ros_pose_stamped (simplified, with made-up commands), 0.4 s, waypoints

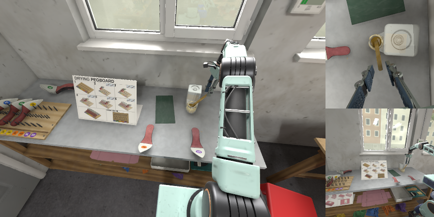R 681 -86 184, -7 14 -99, 98 17 -5, 36. Base. Head 6 49. Camera -2 143 763, 66 7 -75, 10 -99 0
pose: {position: {x: 0.6815, y: -0.0865, z: 0.1842}, orientation: {x: -0.642, y: -0.762, z: -0.031, w: 0.074}}
gripper: {position: 0.0360}
base: {forward: 0.0000, left: 0.0000, turn_left: 0.000}
head: {pan: 0.101, tilt: 0.852}

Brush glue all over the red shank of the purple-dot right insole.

pose: {position: {x: 0.6795, y: -0.0818, z: 0.1523}, orientation: {x: -0.642, y: -0.762, z: -0.032, w: 0.073}}
base: {forward: -0.0001, left: -0.0001, turn_left: 0.000}
head: {pan: 0.098, tilt: 0.850}
